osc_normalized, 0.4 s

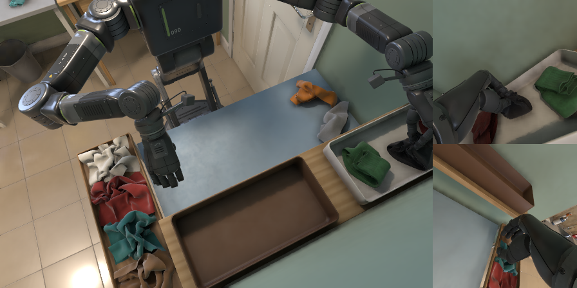R 516 -235 356, 4 0 -100, 99 -13 4, 30, tips 15 24 124, 21 69 125, 4 69 125, -12 70 122, -28 72 110. L 748 328 423, 40 -1 -92, -92 3 -40, 2, tips 14 -37 125, 20 -54 127, 5 -54 126, -12 -47 122, -27 -49 110. Base. Camera 772 -218 1043, -37 15 -92, 45 89 -3

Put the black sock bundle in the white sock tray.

[0.000, 0.000, 0.000, 0.000, 0.000, 0.000, 0.38, 0.000, 0.000, 0.000, 0.000, 0.000, 0.000, 0.000, 0.000, 0.000, 0.000, 0.000, 0.000, 0.000, 0.000, 0.000, -0.088, 0.001, -0.110, 0.002, 0.106, -0.001, 1.00, 0.000, 0.000, 0.000, 0.000, 0.000, 0.000, 0.000, 0.000, 0.000, 0.000, 0.000, 0.000, 0.000, 0.000, 0.000, 0.000, 0.000, 0.000]
